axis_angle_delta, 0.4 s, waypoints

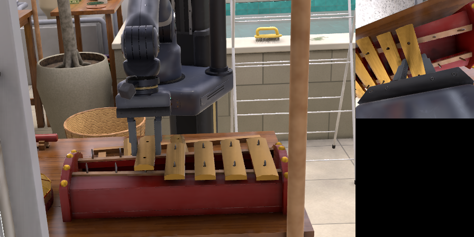R 626 291 117, 15 8 -99, 45 -89 0, 39. Base. Camera 1581 895 585, -83 -45 -34, -47 88 -5

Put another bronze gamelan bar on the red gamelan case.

position: 0.0 0.0 -0.9; rotation: 0.47 -0.88 0.07 0.1; gripper: 1.9
